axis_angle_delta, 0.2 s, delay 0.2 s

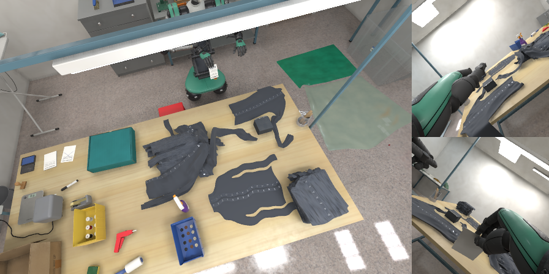R 581 -14 228, 65 22 -72, 69 23 69, 0, tips 14 43 124, 20 54 125, 3 53 124, -12 49 121, -27 52 110. L 569 234 239, 59 -11 -80, -79 14 -60, 0, tips 64 -95 80, 23 -80 105, 5 -84 111, -13 -78 105, -31 -68 91. Base. Camera 1829 -306 1450, -44 5 -90, 26 96 -8

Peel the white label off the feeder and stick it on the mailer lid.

right position: 0.2 0.1 -0.1; rotation: -0.57 0.82 -0.04 0.2; thumb: 0.0 1.0 -0.4; index: 0.0 -0.8 -0.3; middle: 0.1 -0.6 -0.3; ring: 0.0 0.1 0.0; little: 0.0 0.1 0.0
left position: 0.2 0.1 -0.1; rotation: -0.57 0.81 -0.14 0.2; thumb: 0.0 0.0 0.0; index: 0.0 0.0 0.0; middle: 0.0 0.0 0.0; ring: 0.0 0.0 0.0; little: 0.0 0.0 0.0
base: -0.3 -0.6 -0.1
